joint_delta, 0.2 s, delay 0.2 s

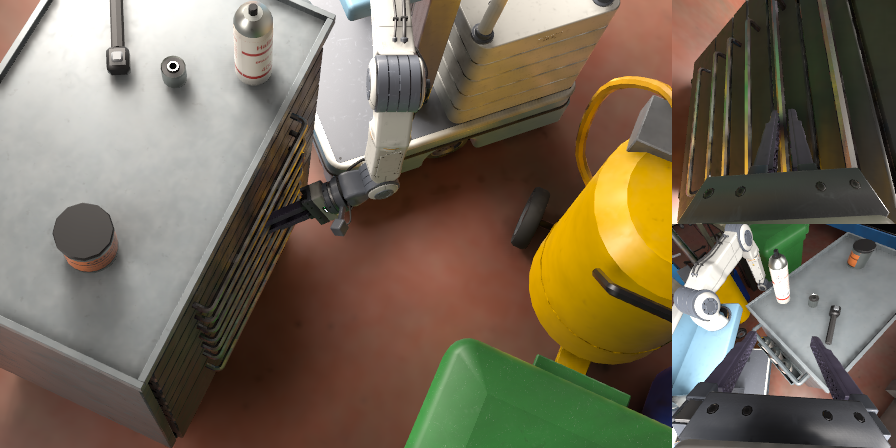R joints 1 7 93 47 91 90, 618 -11 535, -12 73 -67, 99 0 -17, 80. L joints 71 76 101 103 63 72, 617 526 36, 90 -6 -44, 39 -38 84, 12. Torso joints 695. Camera 857 1172 1999, -18 -29 -94, -93 35 7

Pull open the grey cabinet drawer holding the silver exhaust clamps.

R499500499500500501500 L514503490483498506488
